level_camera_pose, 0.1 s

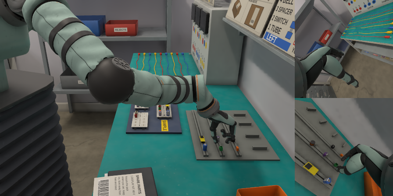R 220 459 676, 0 100 0, 100 0 -3, 11, tips 13 23 104, 13 56 106, 5 37 62. L -360 255 1283, 0 100 0, -38 0 -92, 81, tips 13 10 103, 18 -89 104, 3 -89 105. Base. Camera 511, -1 42 91, 100 2 0
R555615419500600500600500497011t500500500i500500500m500500500 L410564571500600500462500408081t500500500i500500500m500500500 B500500500

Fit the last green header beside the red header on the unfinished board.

R555616419500600500600500497011i499500500
